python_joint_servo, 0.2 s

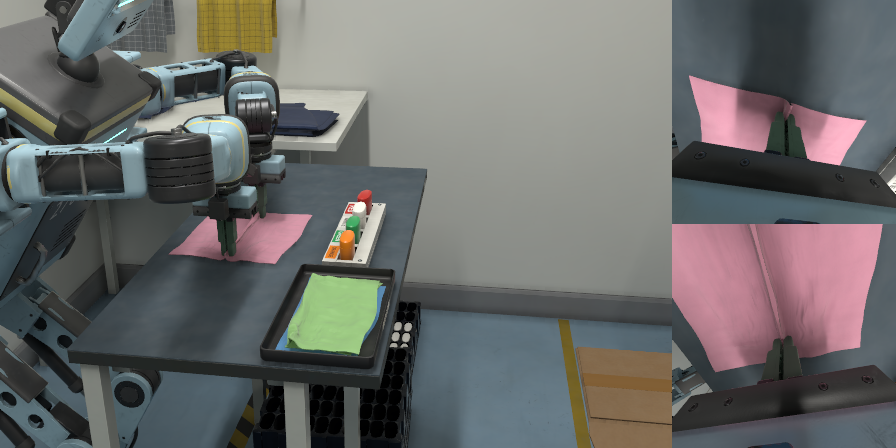R joints 129 4 -100 108 -88 79 15, 374 57 14, 1 1 -100, 100 -3 1, 2. L joints 123 63 -95 135 85 -86 -19, 381 253 13, 0 0 -100, 100 -2 0, 2. Torso joints 297. Base. Camera 843 -1302 642, -17 91 -38, 98 18 -2
right.servo_j([2.254, 0.071, -1.740, 1.888, -1.544, 1.377, 0.269])
right.gripper.move(0.002)
left.servo_j([2.141, 1.102, -1.657, 2.361, 1.483, -1.501, -0.329])
left.gripper.move(0.002)
torso.move(0.297)
base.move(0.000, 0.000, 0.000)

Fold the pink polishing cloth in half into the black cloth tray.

right.servo_j([2.251, 0.072, -1.746, 1.888, -1.548, 1.375, 0.268])
right.gripper.move(0.000)
left.servo_j([2.136, 1.097, -1.661, 2.353, 1.484, -1.503, -0.332])
left.gripper.move(0.000)
